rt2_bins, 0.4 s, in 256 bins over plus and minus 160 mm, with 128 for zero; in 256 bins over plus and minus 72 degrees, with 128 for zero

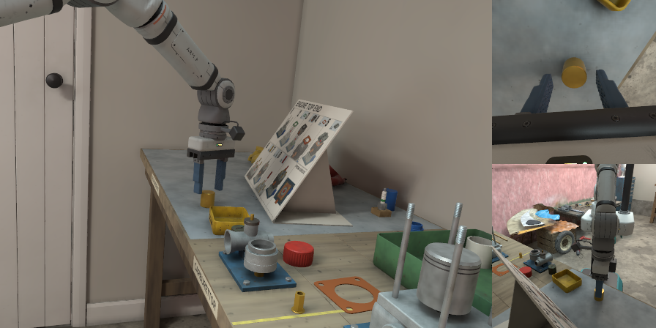R 743 91 49, 0 0 -100, -100 -4 0, 56. Camera 123 -641 307, 70 69 -20, 71 -69 10

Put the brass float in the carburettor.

0 128 128 121 128 128 128 125
